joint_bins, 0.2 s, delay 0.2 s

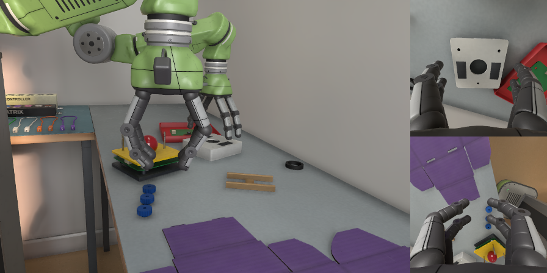R joints -8 -12 53 66 129 137 -62, 483 -143 126, 0 0 -100, -95 -31 0, 32, tips 19 -24 147, 18 24 146, -18 23 146, -18 -23 146. L joints 14 -4 23 85 48 -131 2, 456 290 66, 1 0 -100, -85 53 -1, 126, tips 18 73 147, 18 -73 147, -18 -73 147, -18 73 147. Torso joints 764. Base. Camera 632 -545 270, -22 94 -26, 97 24 4

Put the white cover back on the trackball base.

128 128 128 128 128 128 128 65 128 128 128 128 128 128 128 128 128 128 128 128 128 131 122 124 120 141 120 255 128 126 128 128 129 128 128 130 128 128 126 128 128 128 128 128
